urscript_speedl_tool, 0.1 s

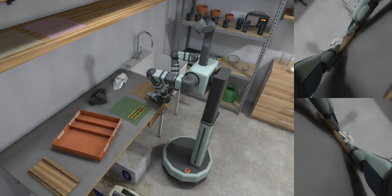R 157 1219 1607, -41 90 16, -84 -44 32, 25, tips 47 87 62, 22 120 81, 4 129 85, -15 121 82. L 91 1216 1491, -31 90 30, 65 43 -63, 25, tips 46 -87 63, 23 -120 82, 3 -129 86, -15 -121 82. Base. Camera 2039, 2 62 78, 100 -3 0

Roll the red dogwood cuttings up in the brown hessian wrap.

speedl(in_tool([-0.004, -0.005, 0.006, 0.00, 0.00, 0.00]), a=5) # right
rq_move(177) # right
set_thumb([0.000, 0.000, 0.000]) # right
set_index([0.000, 0.000, 0.000]) # right
set_middle([0.000, 0.000, 0.000]) # right
set_ring([0.000, 0.000, 0.000]) # right
speedl(in_tool([-0.001, 0.004, 0.006, 0.00, 0.00, 0.00]), a=5) # left
rq_move(176) # left
set_thumb([0.000, 0.000, 0.000]) # left
set_index([0.000, 0.000, 0.000]) # left
set_middle([0.000, 0.000, 0.000]) # left
set_ring([0.000, 0.000, 0.000]) # left
set_base([0.000, 0.000, 0.00])
